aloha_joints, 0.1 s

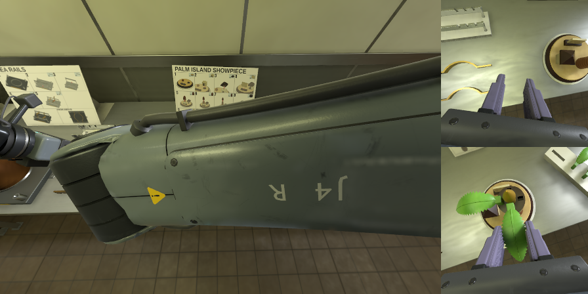R joints 142 -5 -108 104 -68 23 28, 428 68 269, 42 -8 -90, -18 -98 0, 36. L joints 152 74 -126 118 -79 14 -65, 467 377 284, 43 -15 -89, -32 -95 0, 32. Torso joints 553. Base. Camera 231 -2 635, 56 -1 -83, -2 -100 0
[2.655, 1.290, -2.205, 2.059, -1.377, 0.246, -1.128, 0.34, 2.479, -0.096, -1.884, 1.807, -1.190, 0.402, 0.481, 0.39, 0.553, 0.000, 0.000, 0.000]

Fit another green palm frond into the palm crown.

[2.655, 1.290, -2.205, 2.059, -1.376, 0.246, -1.128, 0.34, 2.471, -0.098, -1.887, 1.812, -1.186, 0.391, 0.487, 0.32, 0.553, 0.000, 0.000, 0.000]
